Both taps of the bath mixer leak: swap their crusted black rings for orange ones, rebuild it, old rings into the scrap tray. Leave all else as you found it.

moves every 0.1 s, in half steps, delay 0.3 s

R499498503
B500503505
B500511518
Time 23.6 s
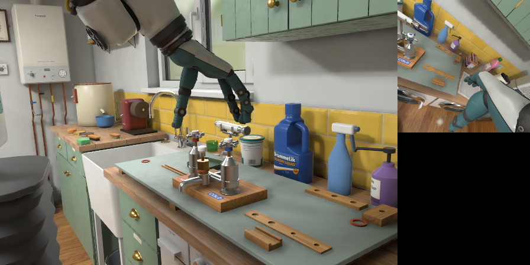C510 R503521398500600500595500532096t515488623i521606624m504606625r487607622l472604602e433427341

B500521535
B499531552
B499538563
B499542569
B499542568
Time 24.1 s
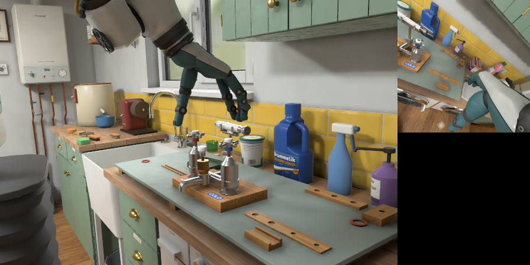C510 R502521410500600501592500539096t515488623i521606624m504606625r487607622l472604602e435426348

B498537562
B499530550
B499521537
B500510518
hold
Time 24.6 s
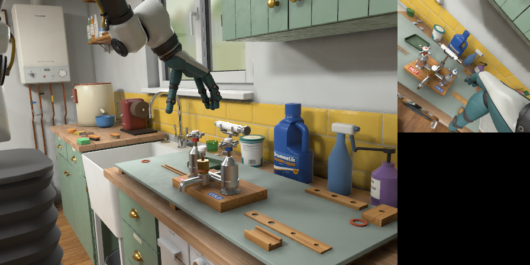C510 R492521460500600499581500559096t515488623i521606624m504606625r487607622l472604602e441426381

hold
hold
hold
hold
hold
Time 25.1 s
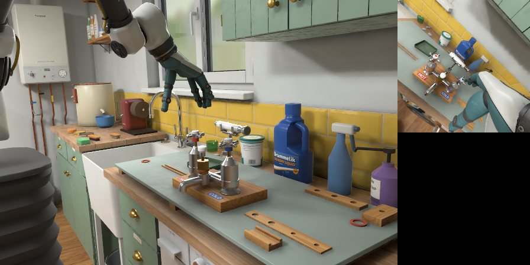C510 R489521467500600500578500563096t515488623i521606624m504606625r487607622l472604602e442427390

hold
hold
hold
hold
R501494502
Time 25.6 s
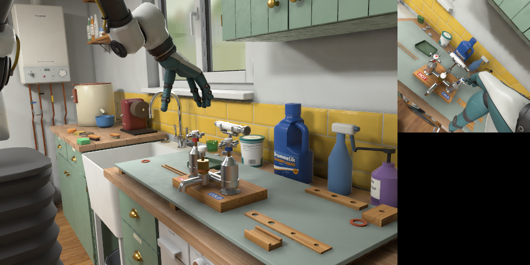C510 R488521468500600500578500563096t515488623i521606624m504606625r487607622l472604602e442426391

R504488501501500496500
R513482500502500493500
R522474495503502491500
R533466491505502488500
R541460484506502485500
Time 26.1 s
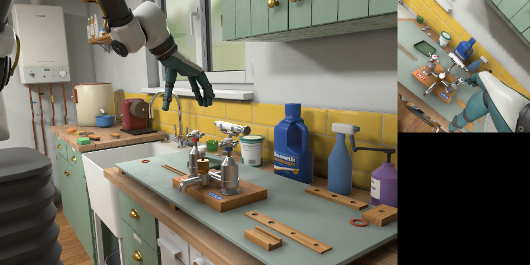C510 R490520467501600500578499563096t515488623i521606624m504606625r487607622l472604602e442427390

R546454481507504483500
R553448476506506481500
R558442471508506480500
R562440463508508479500
R565438454508510479500
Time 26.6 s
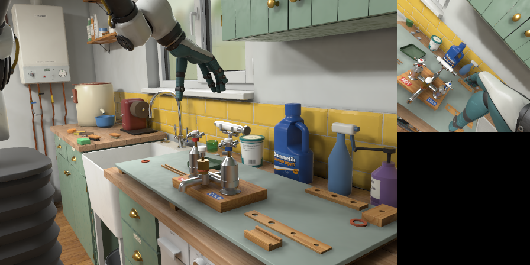C510 R500512464512599505579487560096t515488623i521606624m504606625r487607622l472604602e443431381

R569438446507512477500
R570440437505514477500
R568446431506516479500
R568450423505518482500
R564460420504520486500
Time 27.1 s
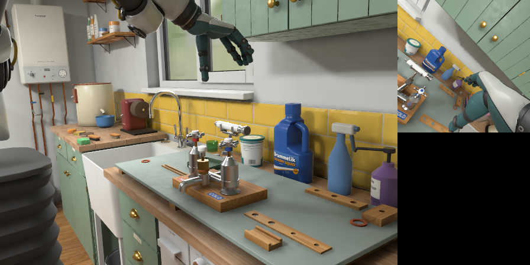C510 R516498453530595509579470553096t515488623i521606624m504606625r487607622l472604602e444442366

R563470414503520489500
R560482413503520491500
R554496415502520493500
R549508419502520499500
R545520426501520504500
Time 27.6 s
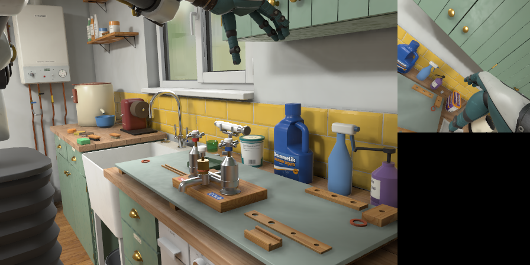C510 R533488433543590507582458539096t515488623i521606624m504606625r487607622l472604602e447461353

R538532437500516506500
R533544447499514509500
R527554460498510513500e527612531
R522560472499508517500e526594540
R517562486498504520500e523590545
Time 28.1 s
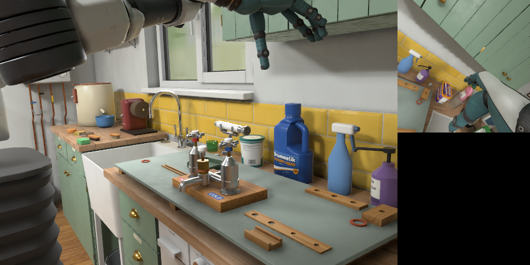C510 R544493414542591503587459526096t515488623i521606624m504606625r487607622l472604602e452487350

R512564498498502520500
R506564511498498520500
R501562521498496520500
R497558528499492521500
R495552535498490520500
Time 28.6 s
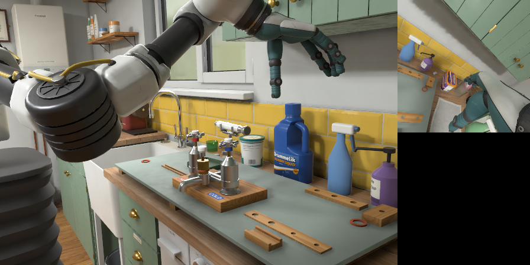C510 R548508409528596501593472522096t515488623i521606624m504606625r487607622l472604602e458511360

R492546540497490518500
R491540543497488518500
R488534542497488516500
R488528540498488513500
R486522536499490511500
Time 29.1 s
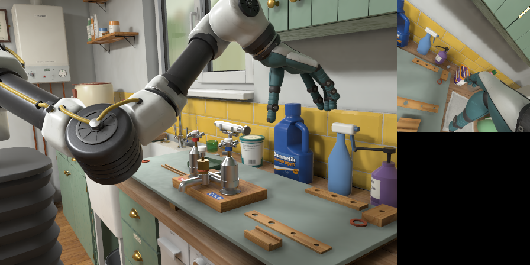C510 R547522417512599501595488529096t515488623i521606624m504606625r487607622l472604602e463525374

R489516531499492509500
R489512525499492509500
R491506518
R493500511501496502500
hold
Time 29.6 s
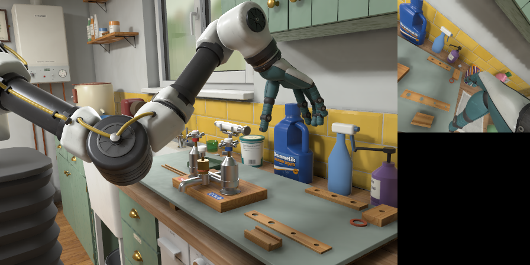C510 R544529425502600500593498538096t515488623i521606624m504606625r487607622l472604602e465530387

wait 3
R496496501
R494494502
R494492502
hold
hold
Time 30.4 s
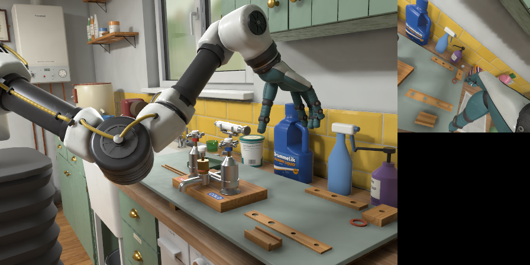C510 R544530427500600500592500540096t515488623i521606624m504606625r487607622l472604602e465531389

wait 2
Rr500497501
Ri501500500m501500500r500476499l501488505
Ri502500500m502500500r501442481l504457504
Ri502500500r502440455l507437480
Rr503462450l506450456
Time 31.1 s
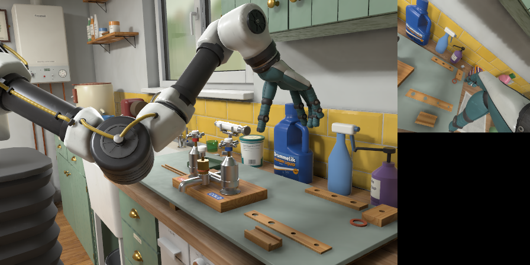C510 R543529427500600500592500540096t515488623i521606624m504606625r487606622l472604602e465531389

Rr501489468l503478458
Rr501499489l500498477
Rl500501492
R495498504500502500500t500508501i501489501m500492500r500501495l500501496
R491498511500504500500t500512501i501485501m500488500
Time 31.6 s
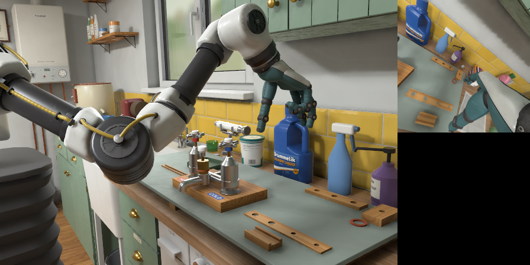C510 R543529427500600500592500540096t515488623i523606624m506606625r490539572l479537568e465531389

R485502524500508500500t500513501i500487500m500488500
R477506545500514500500t500512500i500489500m500488500
R469510567500520500500t500513500i500488500m500488500
R461514586500526500500t500512500i500495500m500488500
R454518599498530501500t500505500i500495500m501495500
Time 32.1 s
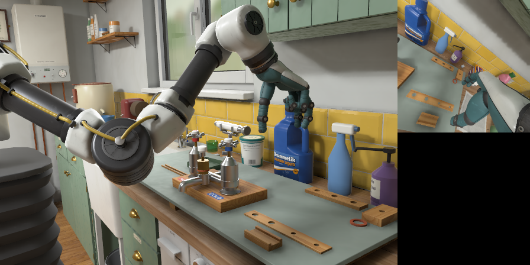C510 R542530429500600500593500538079t515499624i524591625m506595625r490540566l478539560e465532392

R452520604498534501500t500504500m501495500
R452520604498534501500t500505500i500495500l501500499
R451518602500534500500t500499500i500499500m500499500l501500500
R451520602500532500500t500501500m500499500
R453518600500532500500t500499500
